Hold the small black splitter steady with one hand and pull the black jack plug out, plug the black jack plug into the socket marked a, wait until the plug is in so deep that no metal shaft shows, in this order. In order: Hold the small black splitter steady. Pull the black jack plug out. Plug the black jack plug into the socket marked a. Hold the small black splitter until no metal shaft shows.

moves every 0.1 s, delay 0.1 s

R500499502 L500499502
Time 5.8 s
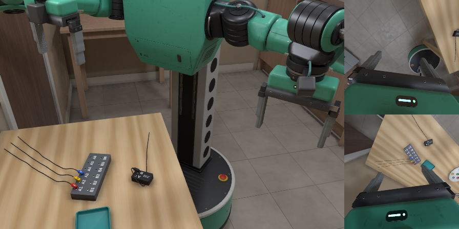C533 R439568413501600500585499447110e386547482 L559591373500600499416500554110e628576422

R501501501500502500500 L497500502499501500500
R503504500500504500490e502497499 L493502502498504501493
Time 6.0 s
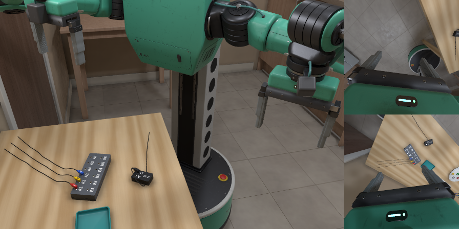C533 R439568413501600500585499447110e386547482 L559591373500600499416500554110e628576422

R508510499501508499500e503493500 L485505503497508502500
R513515497501514499484e506493498 L477509505495512504495
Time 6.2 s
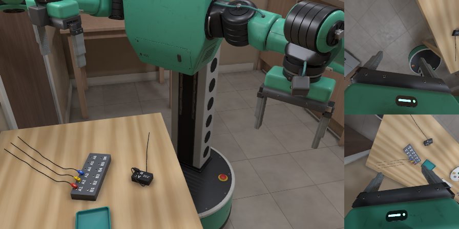C533 R440570413501600500582500443100e386547482 L557592373499600498418501557103e628576422

R515519496501517499500e507493497 L471512506494515505500
R516519496501518498492e507492497 L470512506494516506494
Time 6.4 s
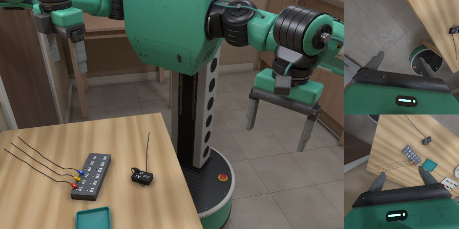C533 R443574412502600502575500434093e387545481 L551595374495600494424501565098e627577421

R516519496501518498500e508497495 L470512506495516506500
R516520496501518498493e508505492 L470512507495516506495
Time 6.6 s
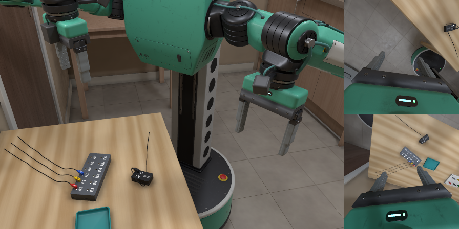C533 R447578410503600502565500424085e388543481 L545598375490599491433500574092e626578421

R516520496501518497500e507510491 L470513507495516507500
R516520495501517497492e507510492 L470513507496516507495
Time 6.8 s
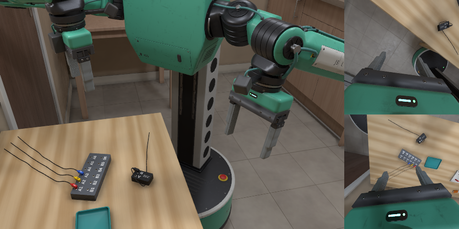C533 R450583409505600503554500416078e390544479 L538601377485598489443500582087e625579420

R516520496501517498500 L470513507496516507500
R516520496500518498493 L470513507496516508494
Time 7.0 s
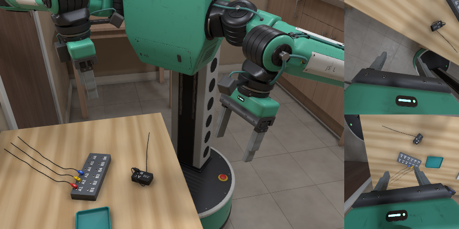C533 R454588408508600503542500409070e391546478 L531604378478597488453500588082e624581419

R516520495500518498500 L471513508497516508500
R517520495500518497493 L470513509498516508495
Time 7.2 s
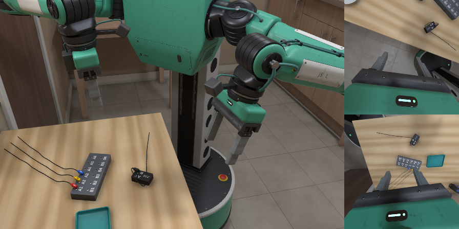C533 R457592406509600503529500404063e393548476 L525607379471595489464500593076e623583418

R517520495500518497500 L470514509498516508500
R515520495500517497492 L471514509498516508495
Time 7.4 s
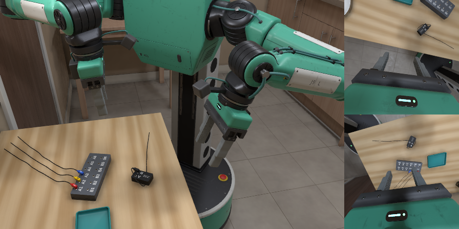C533 R461597405512599502515500401056e394550475 L518611381464593492476500597071e621586417

R516520495499517498500 L472514509499516508500
R516520495499518498493 L472514509499516508495
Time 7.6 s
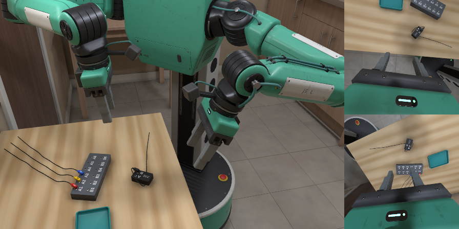C533 R465602403514599500502500400048e395552473 L512614383458591495489500599066e619589416

R516519495499518497500 L472515510499515508500
R515520495499518497492 L473516510500515508494
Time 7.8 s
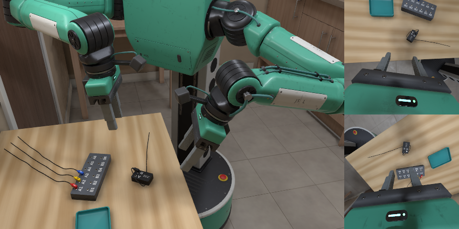C533 R469606402515599498488500401041e397554472 L506617385452588501501500600061e617592415

R515521495499518498500 L474517510501516508500
R515520495499518498495 L475517511501516508496
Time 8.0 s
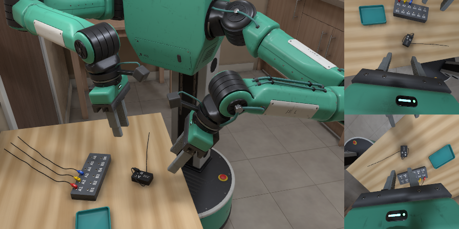C533 R472611401516599495474500403033e398556471 L500621387448585507513500599055e614596414

R514519495499516498500 L477517511501515507500
R512517496499514498500 L480516510502513506500
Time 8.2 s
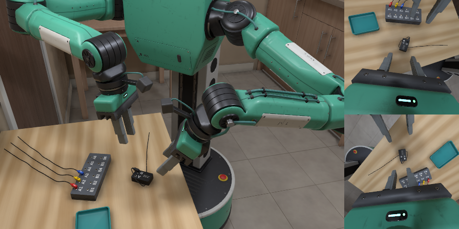C533 R475615399517598493461500408028e400558469 L495625389444582515525500597051e610601413

R508512497498511498500 L486512508502510505500
R505508499499508499500 L491508506501506503500
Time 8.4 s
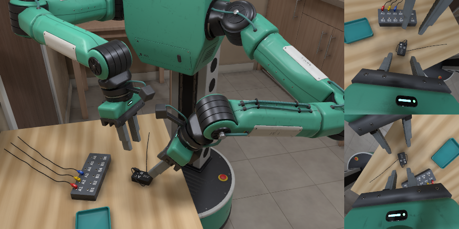C533 R478619398517598491452500412028e402560468 L491629390443579521534499594051e607605412

R502504501 L496503503500503502500
R501501502500501499497
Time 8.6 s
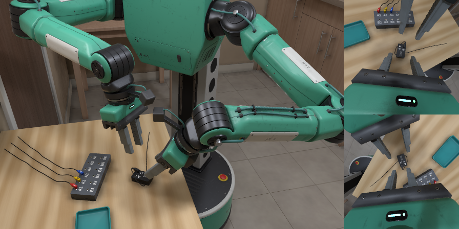C533 R479621397517598489448500415028e402561468 L489630391442578524538499593051e605607412

L500499501
hold
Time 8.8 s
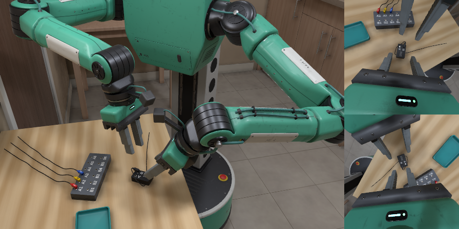C533 R479621398518598489448500415025e402562468 L489631391441577524538500592051e605607412

R499498501
hold
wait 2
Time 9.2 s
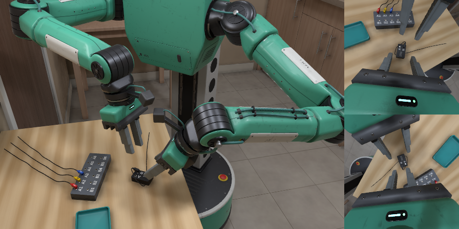C533 R479621398518598489448500415025e402562468 L489631391441577524538500593051e605607412

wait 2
R500498502 L499498502
R500498503
L500498502
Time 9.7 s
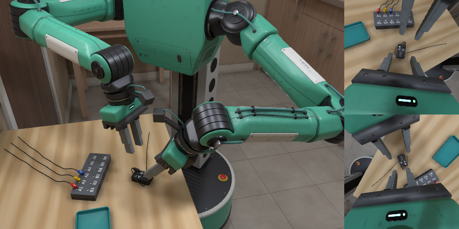C533 R479621398518598489448500415025e402562468 L489630391441577524538500593051e605607412

hold
hold
L495507503
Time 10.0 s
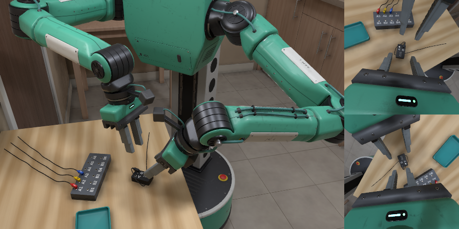C533 R479621398518598489448500415025e402561468 L489630392441577524538500593051e605607412

L491515504499500499489
L488519505
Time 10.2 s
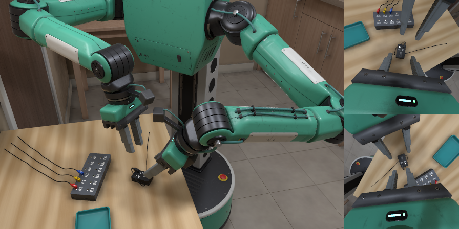C533 R479621398518598489448500415025e402561468 L488631392441577524538500593051e605608412

L488519505
L491515505500501500500e493506499
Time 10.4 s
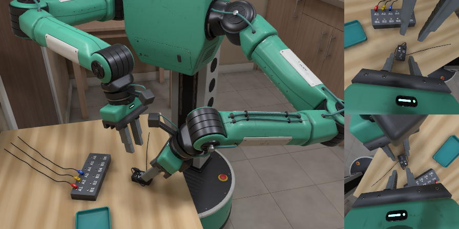C533 R479621398518598489448500415025e402561468 L486636393442578524538500593040e603610412

L495508504
L497502503
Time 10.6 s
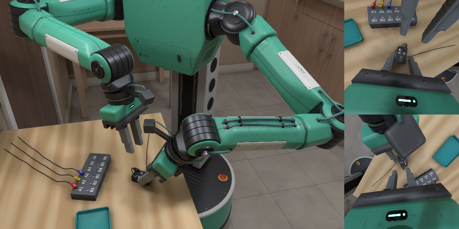C533 R479621398518598489448500415025e402561468 L484640393442578524539500592040e601612412

hold
hold
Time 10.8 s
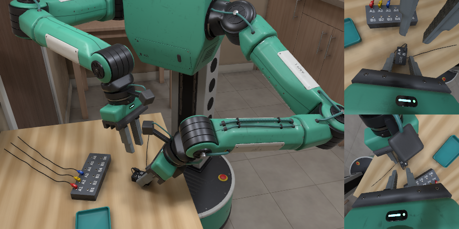C533 R479621398518598489448500415025e402561468 L483641394442578524539500592040e601612412

L500499501500500500460
hold
